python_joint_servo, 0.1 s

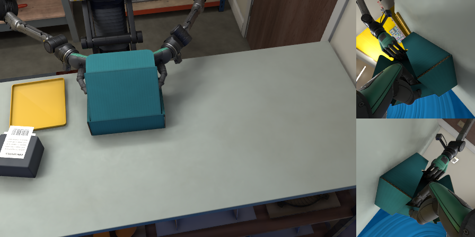R joints 13 39 -33 119 21 -16 -74, 529 -65 908, 99 3 -11, -3 100 -7, 9, tips 15 27 124, 21 46 124, 4 55 124, -12 67 121, -27 52 109. L joints 9 37 -19 114 77 -23 -131, 550 134 909, 99 -11 -10, 12 99 7, 4, tips 14 -31 123, 18 -45 124, 4 -55 124, -13 -69 121, -27 -67 109. Torso joints 240. Base. Camera 1354 63 1885, -56 11 -82, 18 98 1
right.servo_j([0.222, 0.686, -0.572, 2.075, 0.371, -0.277, -1.293])
right.gripper.move(0.009)
right.move_thumb(0.015, 0.027, 0.124)
right.move_index(0.021, 0.046, 0.124)
right.move_middle(0.004, 0.055, 0.124)
right.move_ring(-0.012, 0.067, 0.121)
right.move_little(-0.027, 0.052, 0.109)
left.servo_j([0.156, 0.649, -0.325, 1.984, 1.346, -0.395, -2.281])
left.gripper.move(0.004)
left.move_thumb(0.014, -0.031, 0.123)
left.move_index(0.018, -0.045, 0.124)
left.move_middle(0.004, -0.055, 0.124)
left.move_ring(-0.013, -0.069, 0.121)
left.move_little(-0.027, -0.067, 0.109)
torso.move(0.240)
base.move(0.000, 0.000, 0.000)

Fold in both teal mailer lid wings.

right.servo_j([0.059, 0.770, -0.511, 2.221, 0.373, -0.262, -1.239])
right.gripper.move(0.027)
right.move_thumb(0.016, 0.017, 0.124)
right.move_index(0.021, 0.064, 0.126)
right.move_middle(0.004, 0.068, 0.125)
right.move_ring(-0.012, 0.078, 0.121)
right.move_little(-0.028, 0.068, 0.109)
left.servo_j([0.160, 0.648, -0.328, 1.980, 1.345, -0.400, -2.281])
left.gripper.move(0.000)
left.move_thumb(0.018, -0.044, 0.120)
left.move_index(0.019, -0.036, 0.120)
left.move_little(-0.028, -0.067, 0.110)
